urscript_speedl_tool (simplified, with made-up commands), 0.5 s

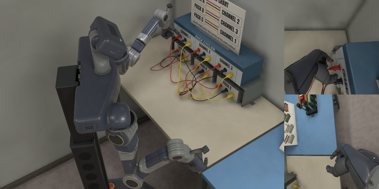R 194 1236 897, 45 44 78, 24 78 -57, 13, tips 15 27 124, 15 67 125, 6 43 74, -10 41 66, -22 39 60. L 135 1223 1825, 72 69 3, 55 -53 -65, 28, tips 15 -17 124, 15 -77 125, 7 -44 74, -10 -41 66, -21 -39 59. Base. Camera 2266, -4 69 72, 100 6 0

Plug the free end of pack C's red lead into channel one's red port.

right: speedl(in_tool([0.000, 0.000, 0.000, 0.00, 0.00, 0.00]), a=5)
right: rq_move(220)
right: set_thumb([0.000, 0.000, 0.000])
right: set_index([0.000, 0.000, 0.000])
right: set_middle([0.000, 0.000, 0.000])
right: set_ring([0.000, 0.000, 0.000])
right: set_little([0.000, 0.000, 0.000])
left: speedl(in_tool([-0.118, 0.041, -0.158, -0.13, -0.03, 0.25]), a=5)
left: rq_move(181)
left: set_thumb([0.000, 0.000, 0.000])
left: set_index([0.000, 0.000, 0.000])
left: set_middle([0.000, 0.000, 0.000])
left: set_ring([0.000, 0.000, 0.000])
left: set_little([0.000, 0.000, 0.000])
set_base([0.000, 0.000, 0.000])
